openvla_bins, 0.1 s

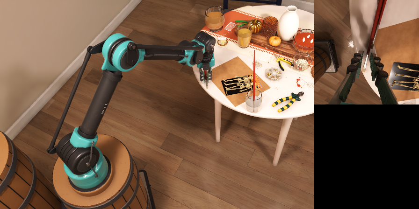R 247 -129 1735, 13 60 79, 99 -9 -10, 19. Camera 1339, -13 -60 -79

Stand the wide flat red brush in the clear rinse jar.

128 128 128 128 128 128 21
